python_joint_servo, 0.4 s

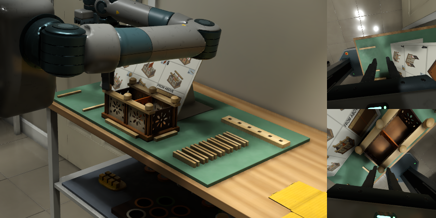R joints 86 9 -83 118 -91 98 165, 424 53 133, 0 0 -100, -82 -57 0, 36. L joints 108 52 -106 120 99 -83 -24, 516 265 165, 0 0 -100, 100 -1 0, 36. Torso joints 662. Camera -596 -1293 747, 64 67 -38, 74 -67 5
right.servo_j([1.496, 0.155, -1.446, 2.067, -1.587, 1.708, 2.872])
right.gripper.move(0.036)
left.servo_j([1.891, 0.910, -1.845, 2.101, 1.726, -1.451, -0.421])
left.gripper.move(0.036)
torso.move(0.662)

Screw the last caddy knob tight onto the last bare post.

right.servo_j([1.614, 0.318, -1.425, 2.140, -1.454, 1.686, 2.798])
right.gripper.move(0.051)
left.servo_j([1.890, 0.908, -1.846, 2.101, 1.724, -1.450, -0.419])
